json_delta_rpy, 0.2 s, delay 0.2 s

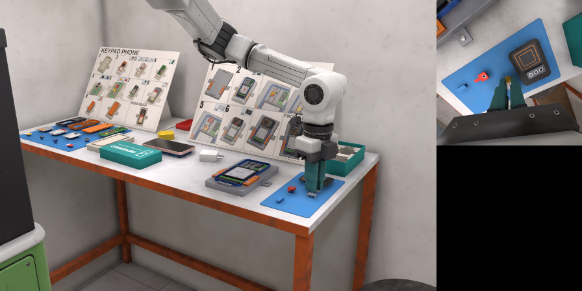R 601 -227 19, 0 0 -100, 93 -36 0, 11. Base. Camera -297 -547 432, 79 52 -32, 55 -84 -1

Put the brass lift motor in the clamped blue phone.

{"arm": {"position": {"x": 0.4, "y": 5.0, "z": 6.0}, "rotation": {"roll": 0.0, "pitch": 0.0, "yaw": 5.0}, "grip": 0.00}}
